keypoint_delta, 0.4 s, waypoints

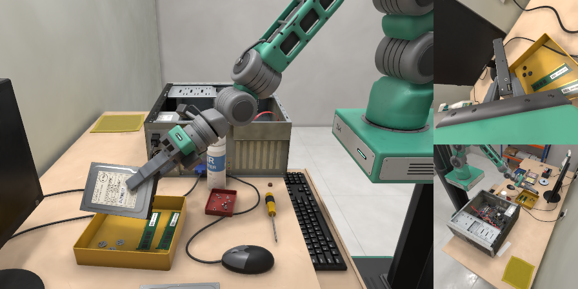R -166 354 559, -78 54 -32, 16 67 73, 26. Camera 497, 0 43 90, 100 1 0

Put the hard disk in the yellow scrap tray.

R498597500501514520492480482
